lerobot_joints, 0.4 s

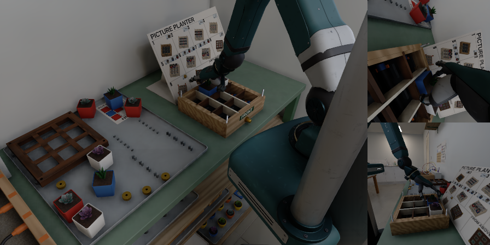R joints 6 43 118 -23 -43, 595 -69 88, 16 -43 -89, 89 46 -6, 85, tips 15 29 124, 27 143 97, 4 115 124. Torso joints 701. Base. Camera -211 479 730, 68 -35 -65, -46 -89 -1
{"j1.pos": 6.1, "j2.pos": 42.5, "j3.pos": 118.2, "j4.pos": -22.5, "j5.pos": -43.4, "grip.pos": 88, "thumb_x.pos": 14.8, "thumb_y.pos": 29.2, "thumb_z.pos": 124.2, "index_x.pos": 26.9, "index_y.pos": 143.4, "index_z.pos": 96.9, "middle_x.pos": 4.2, "middle_y.pos": 114.6, "middle_z.pos": 123.8, "t1.pos": 701.2, "forward.pos": 0.0, "left.pos": 0.0, "turn_left.pos": 0.0}

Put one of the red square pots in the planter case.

{"j1.pos": -0.6, "j2.pos": 37.0, "j3.pos": 117.9, "j4.pos": -17.6, "j5.pos": -45.8, "grip.pos": 88, "thumb_x.pos": 14.8, "thumb_y.pos": 29.3, "thumb_z.pos": 124.2, "index_x.pos": 26.7, "index_y.pos": 143.6, "index_z.pos": 96.7, "middle_x.pos": 4.2, "middle_y.pos": 114.5, "middle_z.pos": 123.9, "t1.pos": 701.2, "forward.pos": 0.1, "left.pos": 0.0, "turn_left.pos": 0.0}
